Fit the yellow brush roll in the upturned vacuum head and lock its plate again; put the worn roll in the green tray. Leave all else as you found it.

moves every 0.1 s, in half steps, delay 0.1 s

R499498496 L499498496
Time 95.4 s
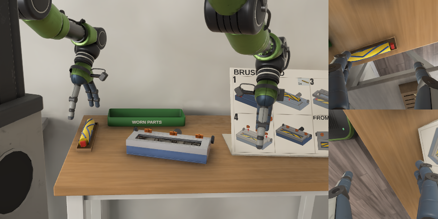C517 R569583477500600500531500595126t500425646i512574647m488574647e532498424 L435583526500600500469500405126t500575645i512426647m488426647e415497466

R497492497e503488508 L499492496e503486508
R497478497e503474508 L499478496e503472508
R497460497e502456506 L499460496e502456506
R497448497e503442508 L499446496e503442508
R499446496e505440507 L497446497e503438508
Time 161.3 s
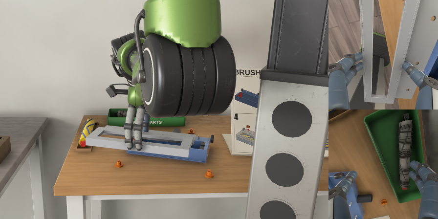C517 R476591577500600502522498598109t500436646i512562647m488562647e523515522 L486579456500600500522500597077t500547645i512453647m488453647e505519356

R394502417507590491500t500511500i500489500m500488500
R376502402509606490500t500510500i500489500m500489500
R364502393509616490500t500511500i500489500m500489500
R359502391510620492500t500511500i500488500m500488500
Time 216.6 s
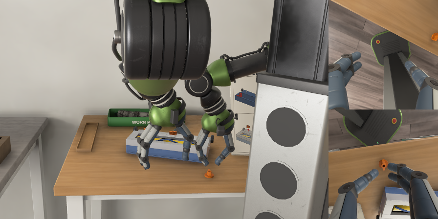C517 R536603477493600500400493496019t500482645i512517647m488517646e600509472 L502588446499600499591502542092t500555646i512446647m488446647e498508357

R497514499499502498500
R496526499497504499500
R496534499
R497536499
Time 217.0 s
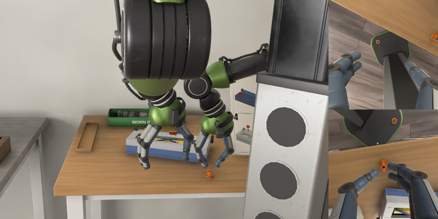C517 R536605477493600500400493497019t500482645i512517647m488517646e599510472 L502588446499600499591502542092t500555646i512446647m488446647e498508357

R499534498500502500500
R499532498
R500522500
hold
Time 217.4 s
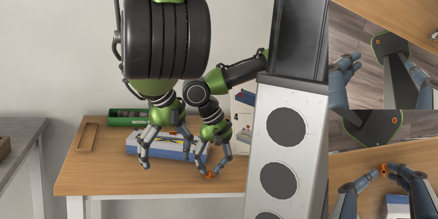C517 R535611477493600499400493498019t500482645i512517647m488517646e596511472 L502588446499600499591502542092t500555646i512446647m488446647e498508357

hold
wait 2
Rt500505500i500495500m500495500
hold
Rt500505500i500495500m500495500
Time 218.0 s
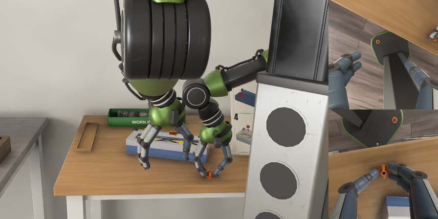C517 R535612477493600499400493498017t500482645i512516647m488517647e595511472 L502588446499600499591502542092t500555646i512446647m488446647e498508357

Rt500505500i500495500m500495500
Rt500503499i500497499m500497499
Rt500511495i500491496m500492496
R502502499t500517491i500486493m500486493
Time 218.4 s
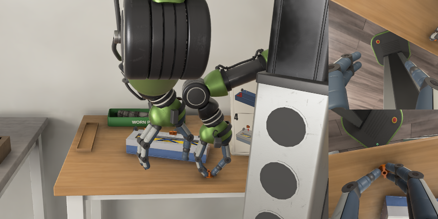C517 R535611477493600499400493498009t500487646i512513647m488513647e596511472 L502588446499600499591502542092t500555646i512446647m488446647e498508357

Rt500519490i500484493m500484493
R500490500500498500500
R500472500500496500500t500518491
R500446500500480500500
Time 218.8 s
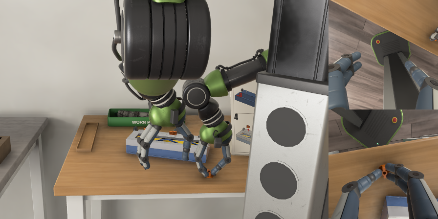C517 R535612477493600499400493498007t500489644i512513647m488513647e596511472 L502588446499600499591502542092t500555646i512446647m488446647e498508357

R501422502500454500500
R498416518500428500500
R495424544500408500500
R490446578501396502500
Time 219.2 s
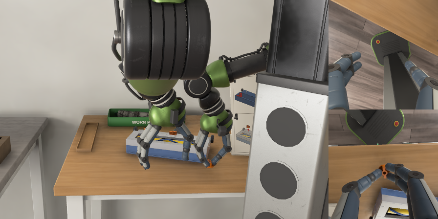C517 R535602478493600498402493480007t500489644i512513647m488513647e600509473 L502588446499600499591502542092t500555646i512446647m488446647e498508357

R487468607501390502500
R486486626503386501500
R485494637504386501500
R485498643506384500500
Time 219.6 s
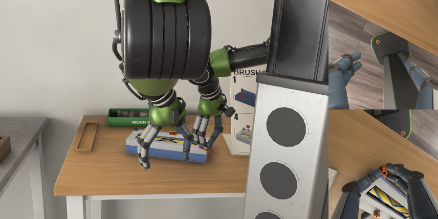C517 R533595491494600493427490432007t500489644i512513647m488513647e603508467 L502588446499600499591502542092t500555646i512446647m488446647e498508357

R486498645506384500500
R486500641506390500500
R488500632506398500500
R491504612507416502500
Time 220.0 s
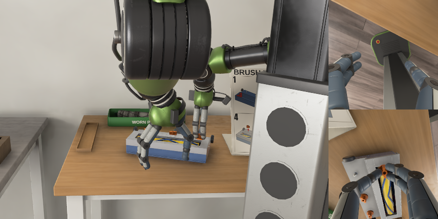C517 R531595512499599490479490403007t500489644i512513647m488513647e596509456 L502588446499600499591502542092t500555646i512446647m488446647e498508357

R492508586507438502500
R496512554505462502500
R498508530
R500506513503492501500
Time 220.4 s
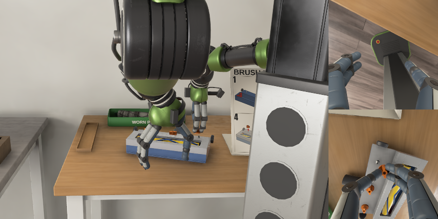C517 R530596526502600492517492402007t500489644i512513647m488513647e587511453 L502588446499600499591502542092t500555646i512446647m488446647e498508357

hold
hold
hold
hold
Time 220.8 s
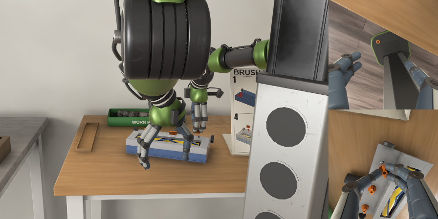C517 R530597528502600493520493402007t500489644i512513647m488513647e586511454 L502588446499600499591502542092t500555646i512446647m488446647e498508357

hold
R507502502
R513506506
R515510505
R513514506
R510512503
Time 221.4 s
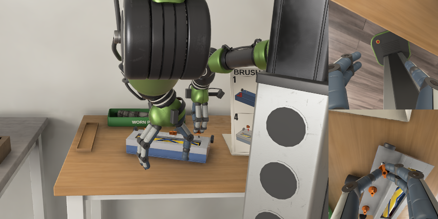C517 R531598528502600493520493402007t500489644i512513647m488513647e585511453 L502588446499600499591502542092t500555646i512446647m488446647e498508357

R505508502502500499500
hold
hold
hold
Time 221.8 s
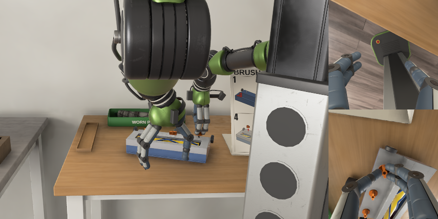C517 R532599529502600493520493402007t500489644i512513647m488513647e585511453 L502588446499600499591502542092t500555646i512446647m488446647e498508357

hold
R501500497
R501502497499502498500
R501506497
R502510499
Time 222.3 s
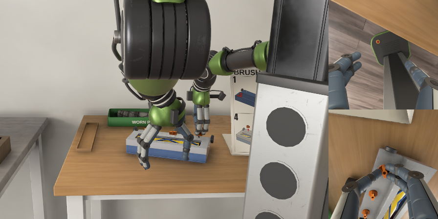C517 R532600529502600494520493402007t500489644i512513647m488513647e585511453 L502588446499600499591502542092t500555646i512446647m488446647e498508357

R500512500
R500514500
R500512500
hold
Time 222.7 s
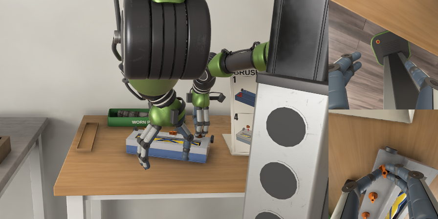C517 R532601529503600493519493402007t500489644i512513647m488513647e585511454 L502588446499600499591502542092t500555646i512446647m488446647e498508357

hold
hold
hold
R502500499500510500500
R503500501501520502500
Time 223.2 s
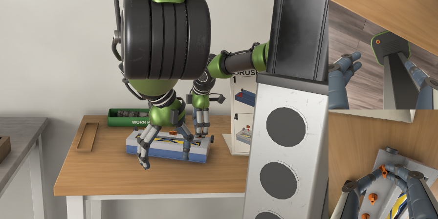C517 R532602529503600493519493402007t500489644i512513647m488513647e584511454 L502588446499600499591502542092t500555646i512446647m488446647e498508357

R503500501501538502500
R503500501500556500500
R502500499500578500500
R504502499500598500500
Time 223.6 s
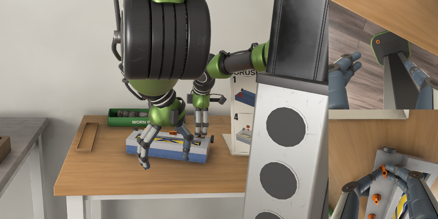C517 R532602529501600493504493400007t500489644i512513647m488513647e584512455 L502588446499600499591502542092t500555646i512446647m488446647e498508357

R504502499500610500500
R504502499500616500500
R504502499499618498500
R504502499499620498500
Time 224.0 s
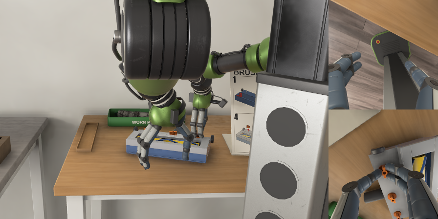C517 R533602529497600493453492412007t500489644i512513647m488513647e582513460 L502588446499600499591502542092t500555646i512446647m488446647e498508357

R503502497499620498500
R501502497499620498500
R501502497499620498500
R501502497499620498500
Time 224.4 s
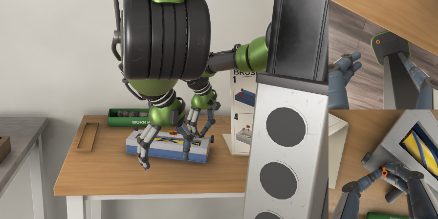C517 R533602528493600496410492456007t500489644i512513647m488513647e577514465 L502588446499600499591502542092t500555646i512446647m488446647e498508357

R501502497497620499500
R501502497498620501500
R501502496498620501500
R499502496498620501500
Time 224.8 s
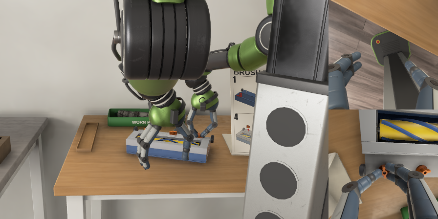C517 R533603528493600501402493518007t500489644i512513647m488513647e572515469 L502588446499600499591502542092t500555646i512446647m488446647e498508357

R499502496498620501500
R499500498498618501500
R499500498498608501500
R499500498498594501500
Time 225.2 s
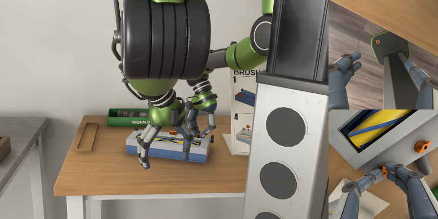C517 R533603528494600505431492572007t500489644i512513647m488513647e570515471 L502588446499600499591502542092t500555646i512446647m488446647e498508357

R499500498498578501500
R499500498498562501500
R499500498498550501500
R499500498501542502500
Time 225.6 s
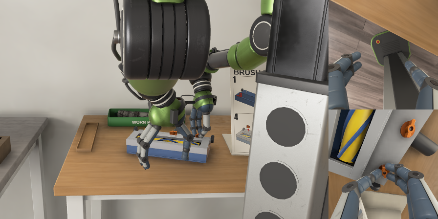C517 R533603527497600507469493595007t500489644i512513647m488513647e569515471 L502588446499600499591502542092t500555646i512446647m488446647e498508357

R499500498501536502500
R499500498500534500500
R499500498498534501500
R499500498498534501500
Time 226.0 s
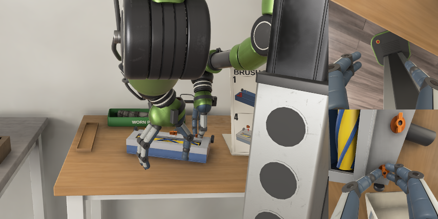C517 R532603527498600507490493599007t500489644i512513647m488513647e570515470 L502588446499600499591502542092t500555646i512446647m488446647e498508357

R499500498500534500500
R499500498500532500500
R499500498500532500500
R499500498501532502500
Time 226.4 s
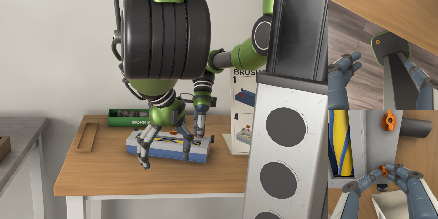C517 R532603527500600507508493599007t500489644i512513647m488513647e570515469 L502588446499600499591502542092t500555646i512446647m488446647e498508357

R502500499500498500500
R502500499
hold
hold
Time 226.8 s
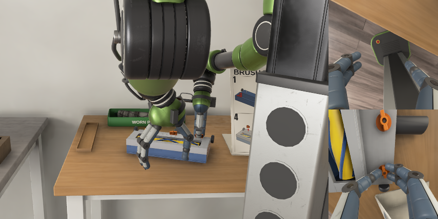C517 R532603527500600507513493599007t500489644i512512647m488513647e570515469 L502588446499600499591502542092t500555646i512446647m488446647e498508357

hold
hold
Rt500512493i500489494m500488494
R502498499t500500498i500500497m500499497
Rt500489501i500509499m500508499
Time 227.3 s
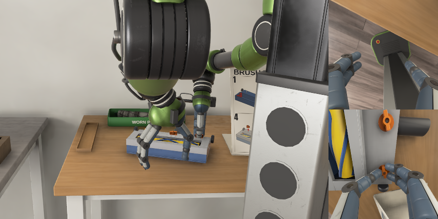C517 R532603527500600507511493599007t500489644i512512647m488513647e570515469 L502588446499600499591502542092t500555646i512446647m488446647e498508357

Rt500487502i500511500m500510500
Rt500488502
Rt500494501i500505501
hold
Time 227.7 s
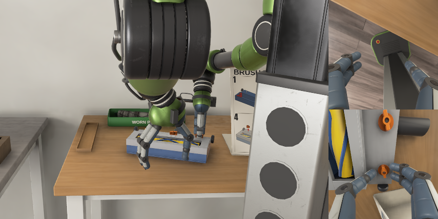C517 R532603527500600507511493599028t500477645i512522646m488522646e570515469 L502588446499600499591502542092t500555646i512446647m488446647e498508357

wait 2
R499498498
R499482498
R499462498
R500436487503504501500
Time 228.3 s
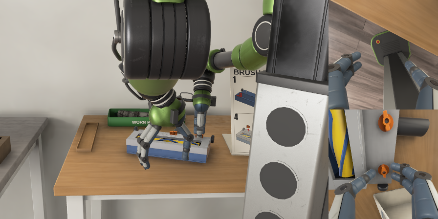C517 R532602527500600507511493599031t500476645i512523647m488523646e570515469 L502588446499600499591502542092t500555646i512446647m488446647e498508357

R500414470505508502500
R499404437503514501500t500501500
R500404404500518500500
R498412388497520499500
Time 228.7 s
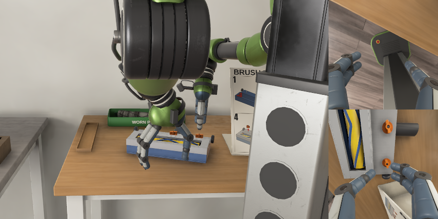C517 R532590523500600509515491598031t500476645i512523647m488523646e574514462 L502588446499600499591502542092t500555646i512446647m488446647e498508357

R498424388496520499500
R498438405497518499500
R499454426498514501500
R500470453
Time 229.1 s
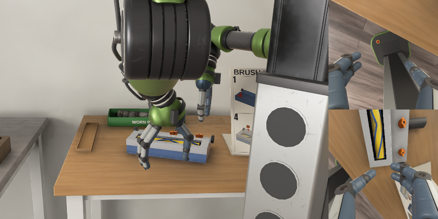C517 R531578506501600508525492597030t500476645i512523647m488523646e584511451 L502588446499600499591502542092t500555646i512446647m488446647e498508357

hold
R499494490498502501500
hold
R499500498
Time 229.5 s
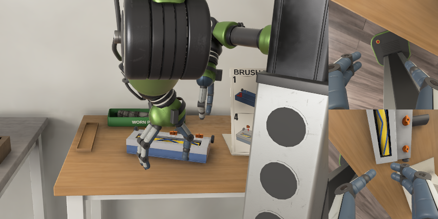C517 R531575502501600508527492596030t500476645i512523647m488523646e589509448 L502588446499600499591502542092t500555646i512446647m488446647e498508357

hold
hold
hold
hold
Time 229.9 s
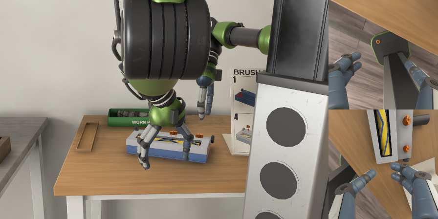C517 R531575502501600507528493596030t500476645i512523647m488523646e589509448 L502588446499600499591502542092t500555646i512446647m488446647e498508357

hold
hold
hold
hold
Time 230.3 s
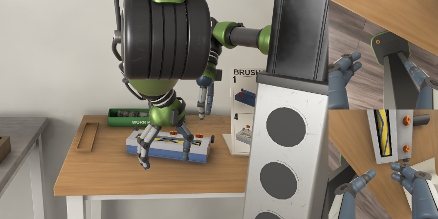C517 R531575502501600507528493596030t500476645i512523647m488523646e588509448 L502588446499600499591502542092t500555646i512446647m488446647e498508357

done
